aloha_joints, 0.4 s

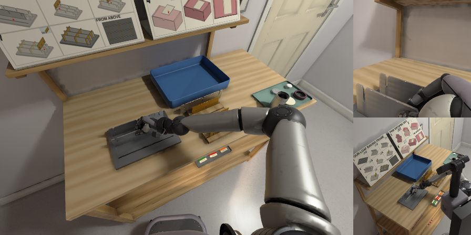R joints 89 31 63 103 -22 6 -20, 462 135 55, -23 71 -66, 87 45 19, 0, tips 13 35 104, 15 46 105, 3 44 106, -11 41 102. Torso joints 782. Base. Head -4 53. Camera 125 -6 587, 60 -4 -80, -7 -100 0
[1.555, 0.544, 1.105, 1.797, -0.383, 0.097, -0.350, 0.00, 0.013, 0.035, 0.104, 0.015, 0.046, 0.105, 0.003, 0.044, 0.106, -0.011, 0.041, 0.102, 0.782, 0.000, 0.000, 0.000, -0.067, 0.920]

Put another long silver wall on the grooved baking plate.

[1.554, 0.540, 1.102, 1.794, -0.381, 0.097, -0.347, 0.09, 0.013, 0.029, 0.104, 0.016, 0.051, 0.105, 0.003, 0.049, 0.106, -0.011, 0.046, 0.102, 0.782, 0.000, 0.000, 0.000, -0.067, 0.920]
